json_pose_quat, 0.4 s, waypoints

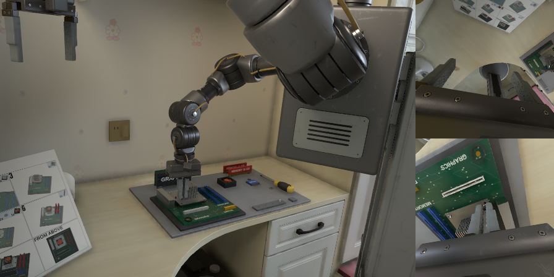R 507 -183 836, 0 0 -100, 67 74 0, 8. L 556 311 1306, 0 0 -100, 0 -100 0, 110. Base. Camera 9 787 1351, 38 -88 -27, -91 -41 7
{"right": {"position": [0.507, -0.183, 0.836], "rotation": [0.001, -0.360, -0.933, 0.001], "gripper": 0.008}, "left": {"position": [0.556, 0.311, 1.306], "rotation": [0.000, 1.000, 0.000, -0.001], "gripper": 0.110}, "base": [0.000, 0.000, 0.000]}

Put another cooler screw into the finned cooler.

{"right": {"position": [0.507, -0.184, 0.834], "rotation": [0.000, -0.363, -0.932, -0.001], "gripper": 0.005}, "left": {"position": [0.556, 0.310, 1.306]}}
